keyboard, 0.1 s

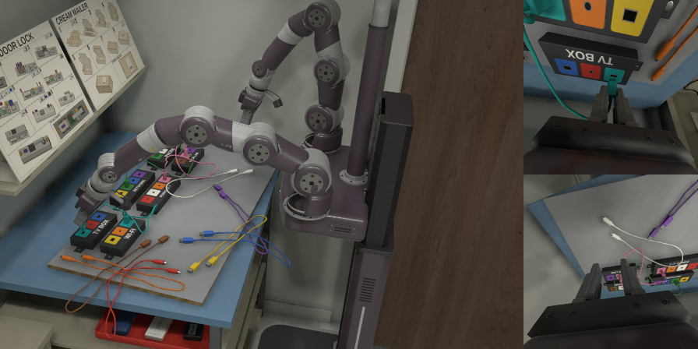R -9 867 1806, -25 97 8, -27 1 -96, 36. L -463 982 1358, -46 87 14, -29 0 -96, 15. Base. Camera 1074, 3 51 86, 100 -6 0

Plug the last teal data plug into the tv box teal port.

L> f3 x10
